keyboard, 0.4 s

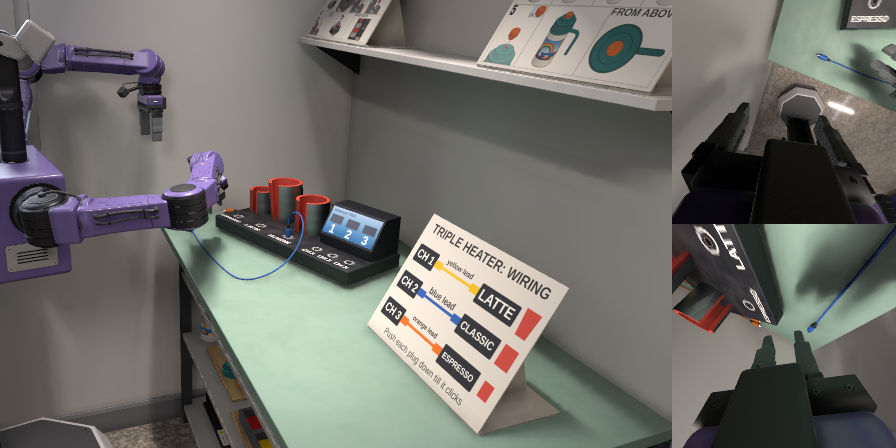R -334 573 1791, -5 74 68, -62 51 -60, 30. L -547 395 1913, 0 100 0, 58 0 -82, 94. Base. Camera 688, 2 32 95, 100 -6 0

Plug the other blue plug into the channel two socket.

R> a47 f23 w28 k3 e10 j22
